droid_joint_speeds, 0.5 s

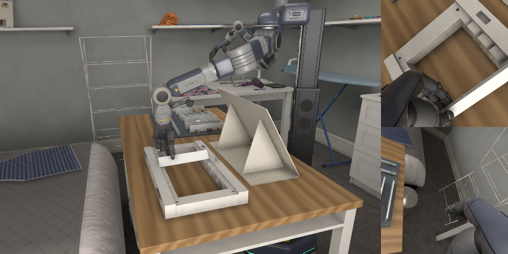R joints 84 64 -49 116 68 -100 12, 398 -380 328, 0 0 -100, 100 0 0, 96, tips 15 -12 123, 21 106 124, 4 106 125, -13 107 122, -28 104 102. L joints 73 79 -108 44 101 -72 -87, 380 609 65, -32 42 -85, -44 73 52, 2, tips 16 -39 124, 24 -56 125, 7 -56 125, -10 -42 56, -22 -42 51. Torso joints 638. Base. Camera 32 1495 490, 28 -91 -31, -96 -29 -2

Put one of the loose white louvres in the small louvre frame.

[0.00, 0.00, 0.00, 0.00, 0.00, 0.00, 0.00, 0.00, 0.000, 0.000, 0.000, 0.000, 0.000, 0.000, 0.000, 0.000, 0.000, 0.000, 0.000, 0.000, 0.000, 0.000, 0.000, 0.04, -0.04, 0.00, 0.02, -0.03, 0.07, -0.03, 1.00, 0.000, 0.000, 0.000, 0.000, 0.000, 0.000, 0.000, 0.000, 0.000, 0.001, -0.002, -0.002, 0.000, 0.000, 0.000, 0.000, 0.000, 0.000, 0.000]
